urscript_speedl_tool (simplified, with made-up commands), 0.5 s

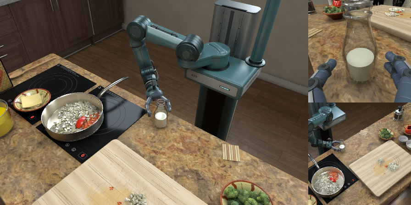R 21 761 809, 24 26 -93, -97 0 -25, 77, tips 0 -45 124, 10 47 124, -10 47 124. Camera 816, 0 66 75, 100 0 0

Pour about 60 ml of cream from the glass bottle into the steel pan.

speedl(in_tool([0.000, -0.001, 0.045, 0.00, 0.00, 0.00]), a=5)
rq_move(96)
set_thumb([0.000, 0.014, 0.000])
set_index([0.000, -0.014, 0.000])
set_middle([0.000, -0.014, 0.000])
